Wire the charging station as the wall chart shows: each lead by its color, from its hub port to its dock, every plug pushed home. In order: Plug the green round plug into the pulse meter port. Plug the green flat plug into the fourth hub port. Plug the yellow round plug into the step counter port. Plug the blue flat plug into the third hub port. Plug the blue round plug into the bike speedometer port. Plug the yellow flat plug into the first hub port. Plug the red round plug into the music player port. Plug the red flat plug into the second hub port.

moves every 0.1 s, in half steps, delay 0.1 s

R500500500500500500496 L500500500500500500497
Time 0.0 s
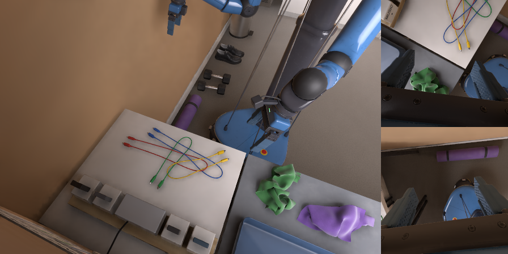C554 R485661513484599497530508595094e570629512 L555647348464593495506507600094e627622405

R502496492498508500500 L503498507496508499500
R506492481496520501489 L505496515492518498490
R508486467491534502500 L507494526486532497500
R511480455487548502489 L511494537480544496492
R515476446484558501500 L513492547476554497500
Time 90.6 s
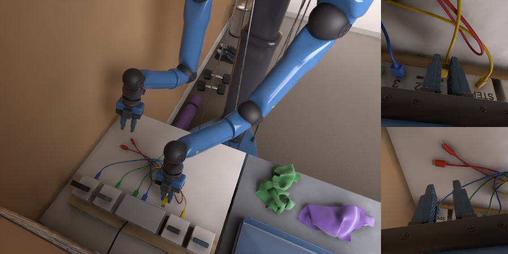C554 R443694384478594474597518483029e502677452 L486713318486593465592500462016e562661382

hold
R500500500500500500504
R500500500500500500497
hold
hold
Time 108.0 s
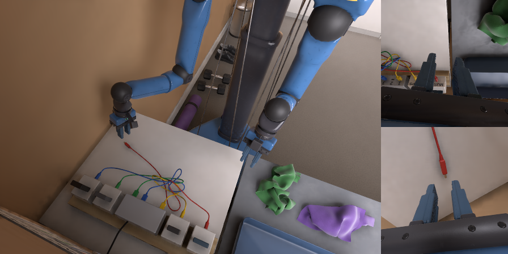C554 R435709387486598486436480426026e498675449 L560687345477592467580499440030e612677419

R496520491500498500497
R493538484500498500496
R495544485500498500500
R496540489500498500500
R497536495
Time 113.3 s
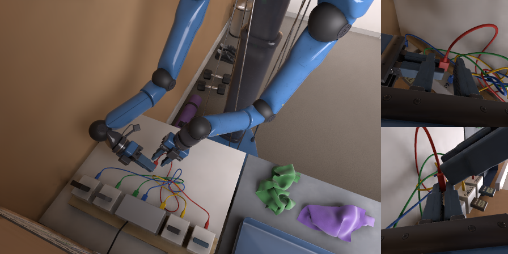C554 R473698342575558467553418478009e479661423 L476697349437576486576557469027e580673396

L492510498
L498502500500500502473
hold
hold
hold
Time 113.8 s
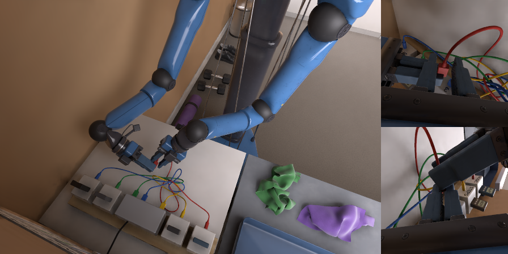C554 R473697342575558467553418478009e479661423 L474699349436576486575558469024e579673395

hold
hold
R500498500500500500514
R500498500500500500511
hold
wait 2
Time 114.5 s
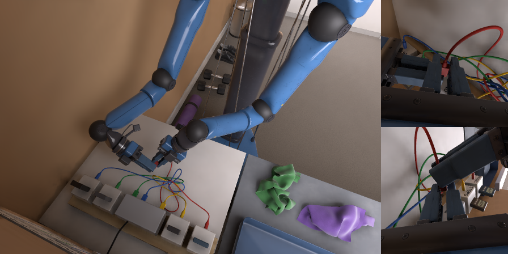C554 R473697342575557467553418478020e479661423 L474699349436576486576558469016e579673396

R500500502
R497498504
R482486509
R466474516500500502500
R451470529495500513504
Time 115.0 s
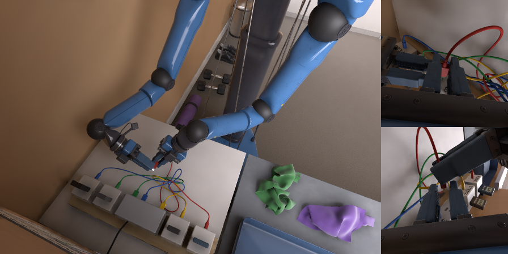C554 R469695344574558467553418478020e478661424 L474699349436576486575558469016e579673396

R445474542492500529503 L500500498498500498500
R454488550491500545500 L503502482494500487500
R465502554491500555504 L507506465490500476500
R469508555495500558500 L512512441483500460500
R469508555499500555500 L515514423479500449500
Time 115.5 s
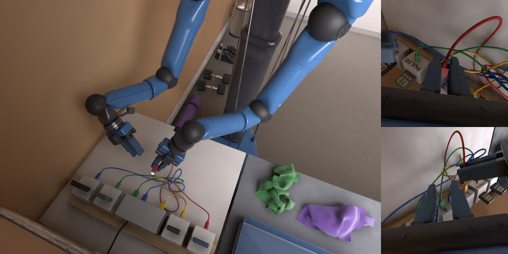C554 R457692357544581462583447482024e484668435 L476700341451585480584541465016e572669391

R468508557503500549500 L513514421480500447500
R468506559507500546504 L512516427481500451500
R468504559512498545500 L509524443485500464500
R470504559514498543500 L505534462490500478500
R472504558512498545500 L502540478
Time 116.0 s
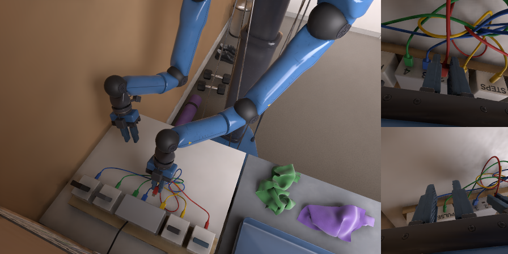C554 R448693373505595468597488481028e494674444 L478707324485593467592501461016e556658383

R473502554510496545500 L498538487498500498500
R477500544507496536500 L499524494
R482500531505498525505
R491500517503500515500
hold
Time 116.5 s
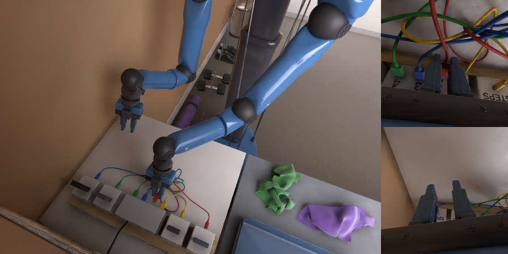C554 R443694384478594474597518483032e502676452 L478712322486593466592500462016e555657382

L500500500
R500500498500500500497
hold
hold
hold
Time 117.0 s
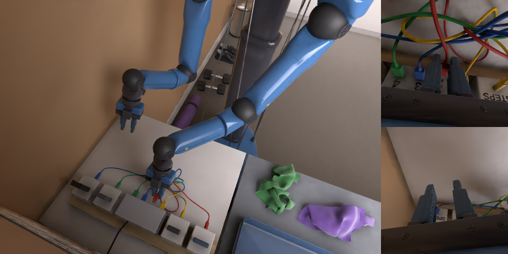C554 R443694383478594474597518483030e502677452 L478712322486593466592500461016e555657382

L497500493498500500500
L494500487496502499500
L493498484
L493500484
L493498482500500502500
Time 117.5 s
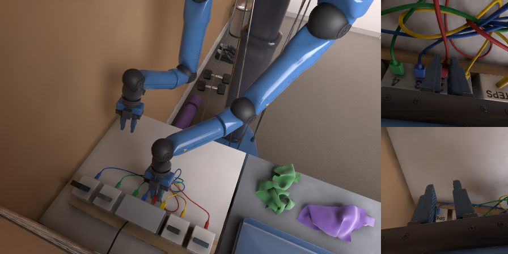C554 R443694383478594474597518483030e502676452 L476712319486592464592499461016e553655380

L495500483
L494500480
L492500480
hold
hold
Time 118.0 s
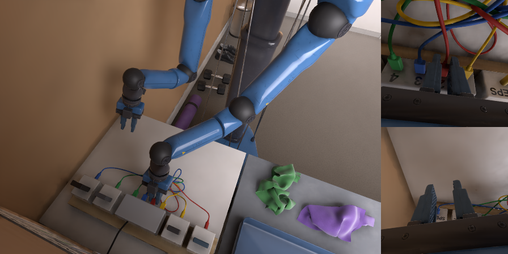C554 R443693384478594474597518483030e502676452 L475712317486593465592499461016e552652378

L497500493
L500500498
L502500502
L503500505
hold
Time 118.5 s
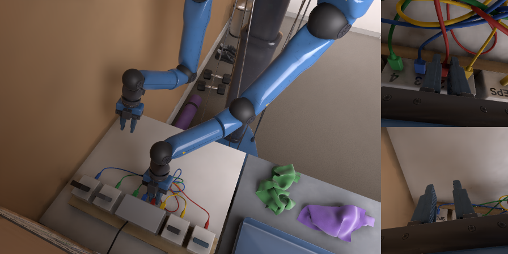C554 R443694383478594474597518483030e502677452 L475712317485592464592500461016e553654379

hold
L501500504500500500515
L503500505500500498511
hold
L503500505
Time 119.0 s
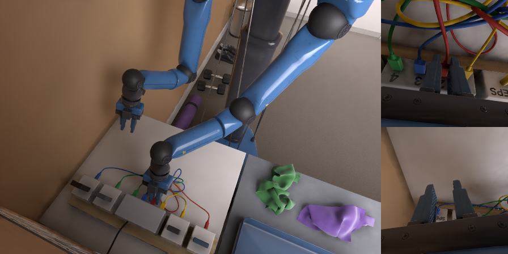C554 R443694383478594474597518483030e502676452 L475712317485592464592499461016e553654379

L503500505502500500500
hold
R502498500500498500521 L500496500
R505494505502494502500 L503480507
R510490510501490504540 L508460514500500500504
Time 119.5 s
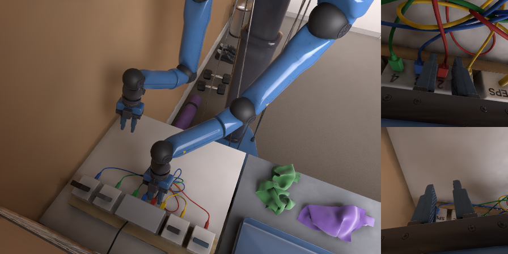C554 R443693384478594474597519485030e502677452 L476711318485592465592500461027e554654380

R514488511501488504540 L520446524500502500500
R514488513501488504540 L534440533500504500515
R512488512501488506540 L559454540502508500500
R510490510499488506530 L581472546504512501519
R507494505 L592484549504514501500
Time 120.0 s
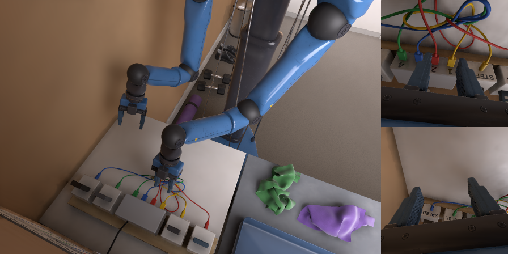C554 R447690387476593472597524496088e505677456 L488698327482593467589501455053e565665386

L594484549504514501511
L594484549504514501500
L594486549502514500512
L594486549502514502500
L592484549504514503509
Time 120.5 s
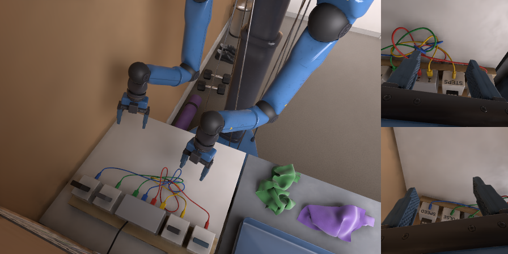C554 R447690387476593471597524497090e505677456 L514693341476593472582504443076e587675398

L589484546504514501500
L581486542502512500505
L565490533502510500500
L542494523502506500500
L522498510500504500500
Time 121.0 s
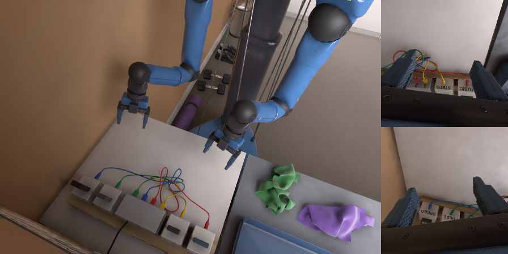C554 R447690387476593471597524497090e505677456 L534690350471593476576507436090e602678408

hold
hold
hold
hold
hold
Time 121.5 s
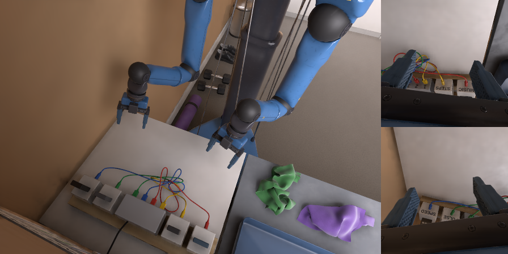C554 R447690387476593471597524497090e505677456 L534690351471593476576506435090e603678408

hold
hold
hold
hold
hold
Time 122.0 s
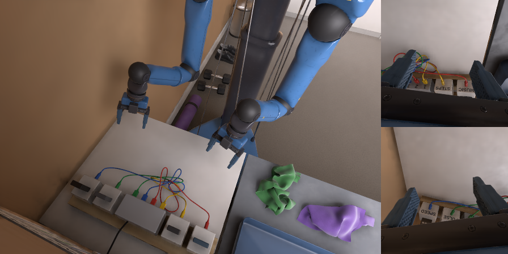C554 R447690387476593471597524497090e505677456 L534690351471593476576506435090e603678408

done
